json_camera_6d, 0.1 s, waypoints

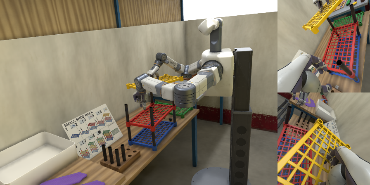R 121 -77 1752, 10 95 30, -86 24 -46, 34, tips 14 11 124, 15 75 125, 6 45 63, -10 43 56, -22 42 51. L 30 89 1375, 10 95 30, 23 27 -93, 34, tips 15 -22 124, 24 -71 125, 7 -72 125, -10 -40 66, -22 -40 59. Base. Camera 848, -10 -95 -30
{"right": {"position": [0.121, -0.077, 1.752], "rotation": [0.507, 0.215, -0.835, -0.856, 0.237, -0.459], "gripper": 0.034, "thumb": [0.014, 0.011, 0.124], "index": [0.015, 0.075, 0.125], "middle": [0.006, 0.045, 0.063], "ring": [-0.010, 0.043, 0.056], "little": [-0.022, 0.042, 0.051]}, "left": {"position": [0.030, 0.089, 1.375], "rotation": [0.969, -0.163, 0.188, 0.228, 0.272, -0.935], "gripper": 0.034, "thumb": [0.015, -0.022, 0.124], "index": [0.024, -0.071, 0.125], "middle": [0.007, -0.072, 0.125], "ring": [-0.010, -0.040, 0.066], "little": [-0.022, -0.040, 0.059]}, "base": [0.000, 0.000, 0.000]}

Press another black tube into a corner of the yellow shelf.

{"right": {"position": [0.106, -0.059, 1.700], "rotation": [0.647, 0.163, -0.745, -0.755, 0.271, -0.597], "gripper": 0.018, "thumb": [0.016, 0.028, 0.122], "index": [0.017, 0.060, 0.122], "middle": [0.006, 0.045, 0.062], "ring": [-0.010, 0.044, 0.055], "little": [-0.021, 0.041, 0.051]}, "left": {"position": [-0.011, 0.117, 1.346], "rotation": [0.965, -0.165, 0.203, 0.246, 0.308, -0.919], "gripper": 0.034, "thumb": [0.015, -0.022, 0.124], "index": [0.024, -0.071, 0.125], "middle": [0.007, -0.072, 0.125], "ring": [-0.010, -0.040, 0.066], "little": [-0.021, -0.040, 0.058]}, "base": [0.000, 0.000, 0.000]}
